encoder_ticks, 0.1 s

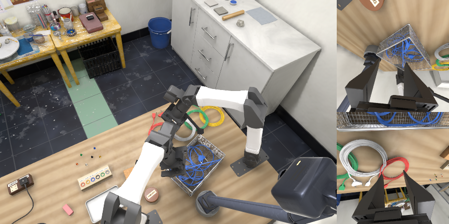R joints 35 16 94 51 80 10, 347 -50 91, 15 33 -93, -47 85 22, 52. L joints 52 -11 110 72 61 -71, 173 80 141, -31 -40 -86, 81 -58 -2, 64. Camera -99 274 1039, 48 -30 -83, -50 -87 2
2451,2227,3120,2632,2955,2163,52,2639,1926,3300,2872,2741,1241,64

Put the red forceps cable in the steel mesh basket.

2502,2377,2927,2740,2990,2158,52,2570,1857,3371,2839,2687,1246,68
